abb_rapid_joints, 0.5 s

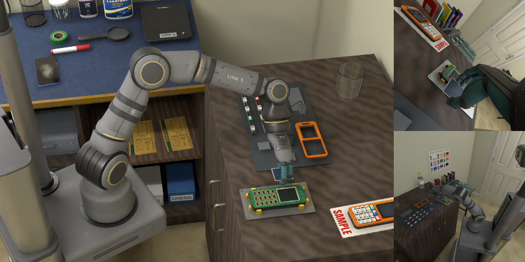R joints -20 34 -45 89 -14 68 99, 459 -206 52, 0 0 -100, -40 -92 0, 38, tips 13 13 105, 18 64 105, 3 64 105. Torso joints 492. Base. Camera -300 -1044 1305, 37 61 -70, 85 -53 -1
MoveAbsJ [-19.6,34.4,-44.8,89.3,-14.4,68.0,99.0], vmax, fine, tool0;
g_MoveTo 38.1;
Set_thumb [12.7,13.2,104.6];
Set_index [18.0,63.7,105.3];
Set_middle [3.3,64.1,105.1];
Set_torso [492.0];
Set_base [0.0,0.0,0.0];

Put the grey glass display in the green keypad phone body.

MoveAbsJ [-13.6,35.8,-45.4,90.4,-13.9,62.5,94.8], vmax, fine, tool0;
g_MoveTo 23.1;
Set_thumb [12.7,20.7,103.8];
Set_index [17.9,58.7,104.5];
Set_middle [3.4,60.6,104.4];
Set_base [0.2,0.1,0.0];
